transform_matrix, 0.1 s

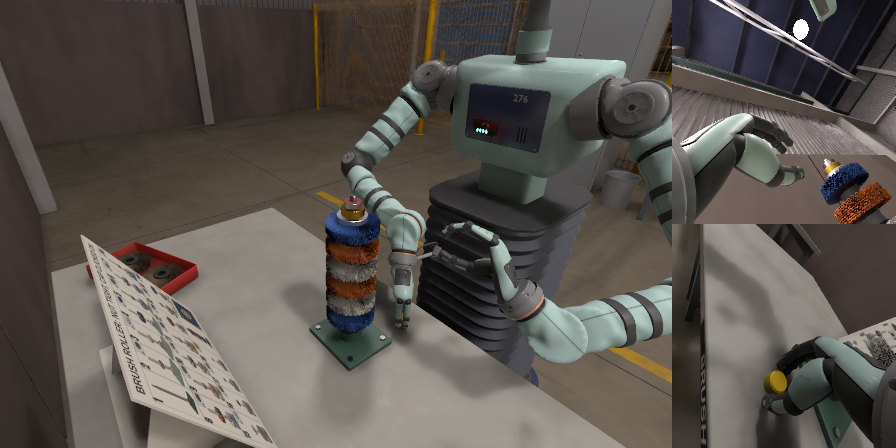R 410 29 15, 0 0 -100, 77 64 0, 38, tips 13 14 104, 20 64 105, 6 65 105. L 472 155 291, 37 -93 0, 0 0 -100, 29, tips 13 -19 105, 21 -60 105, 6 -60 105. Base. Camera 914 438 585, -54 -70 -46, -79 61 0
right matrix: -0.639 0.770 -0.001 0.410 0.770 0.639 -0.001 0.029 0.000 -0.001 -1.000 0.015; gripper: 0.038; thumb: 0.013 0.014 0.104; index: 0.020 0.064 0.105; middle: 0.006 0.065 0.105
left matrix: -0.928 0.001 0.373 0.472 -0.373 -0.001 -0.928 0.155 0.000 -1.000 0.001 0.291; gripper: 0.029; thumb: 0.013 -0.019 0.105; index: 0.021 -0.060 0.105; middle: 0.006 -0.060 0.105
base: 0.000 0.000 0.000

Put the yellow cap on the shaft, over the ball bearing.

right matrix: -0.638 0.770 -0.001 0.410 0.770 0.638 -0.001 0.029 0.000 -0.001 -1.000 0.015; gripper: 0.029; thumb: 0.013 0.019 0.104; index: 0.020 0.059 0.105; middle: 0.006 0.059 0.105
left matrix: -0.928 0.001 0.373 0.473 -0.373 0.000 -0.928 0.155 -0.001 -1.000 0.000 0.291; gripper: 0.028; thumb: 0.013 -0.018 0.105
